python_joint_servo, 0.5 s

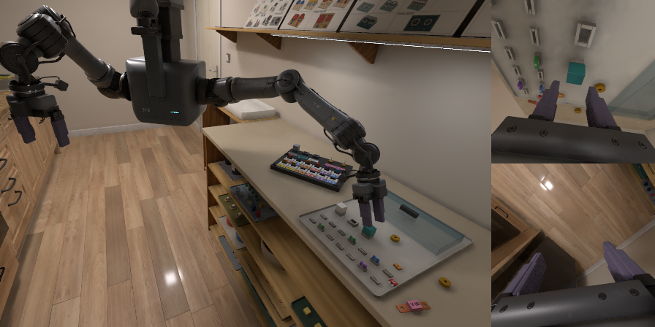R joints 136 5 -132 70 -75 54 145, 566 -113 280, 0 0 -100, 0 100 0, 94. L joints -49 116 0 51 -27 31 129, 477 840 72, 37 25 -89, -56 83 0, 44. Torso joints 600. Base. Camera 1123 502 572, -88 -9 -47, -13 99 5
right.servo_j([2.370, 0.092, -2.305, 1.226, -1.304, 0.949, 2.527])
right.gripper.move(0.094)
left.servo_j([-0.851, 2.029, -0.002, 0.888, -0.463, 0.533, 2.257])
left.gripper.move(0.044)
torso.move(0.600)
base.move(0.000, 0.000, 0.000)

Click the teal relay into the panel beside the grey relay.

left.servo_j([-0.958, 2.016, 0.054, 0.866, -0.412, 0.515, 2.291])
